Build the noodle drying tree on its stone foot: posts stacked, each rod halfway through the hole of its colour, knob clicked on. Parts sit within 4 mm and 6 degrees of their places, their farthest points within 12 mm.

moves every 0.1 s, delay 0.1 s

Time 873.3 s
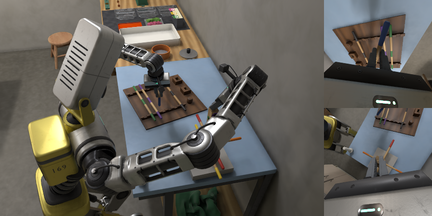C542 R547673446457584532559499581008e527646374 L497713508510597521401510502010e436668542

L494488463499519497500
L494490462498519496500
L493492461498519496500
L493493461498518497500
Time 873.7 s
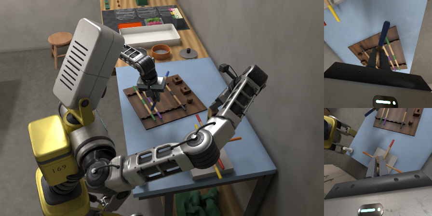C542 R547673446457584532559499581008e527646374 L495707493521597515406516529010e439665540

L494494461498518497500e513493492
L494496461498519497500e514493491
L493497460497519497500
L493498459497519497500
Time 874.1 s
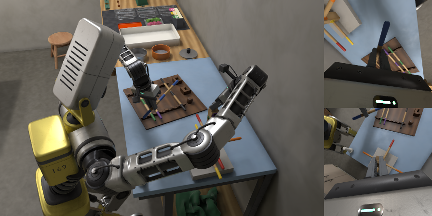C542 R547673446457584532559499581008e527646374 L492704476529596506418521553010e444663537

L493498459497518497500
L494499459496519497500
L494500459496519498500
L494501459496519498500
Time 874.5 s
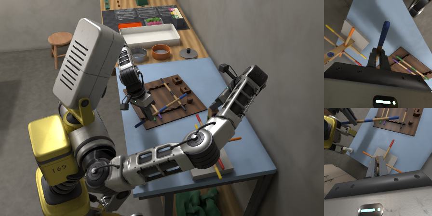C542 R547673446457584532559499581008e527646374 L488703458533594493437528572010e452662531

L495501459496518498500
L497501459496518498500
L499502461496518498500
L503502468497516499500
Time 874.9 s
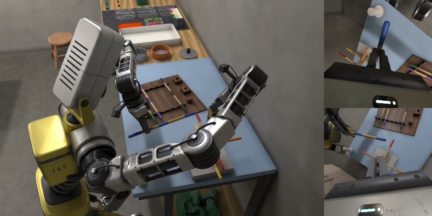C542 R547673446457584532559499581008e527646374 L486704441532592479459533585010e462663523

L506502476497512499500e511504487
L509502486498507499500e506502493
L510501495499504500500
L508500499
